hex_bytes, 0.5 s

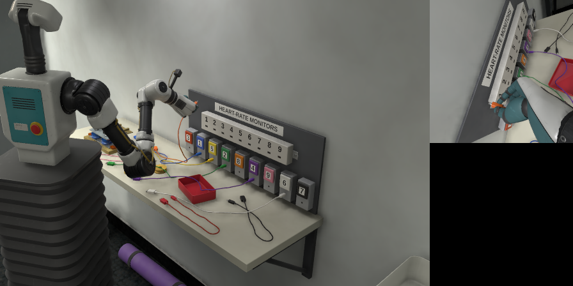R -86 660 1892, 25 34 90, 75 52 -41, 0, tips 16 36 124, 16 56 126, 6 45 63, -10 43 55, -22 42 51. Base. Camera 1829, 0 41 91, 100 -1 0

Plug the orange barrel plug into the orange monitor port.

55FCF8647456600639FFF800800800800800800800800800800800800800800800800800800
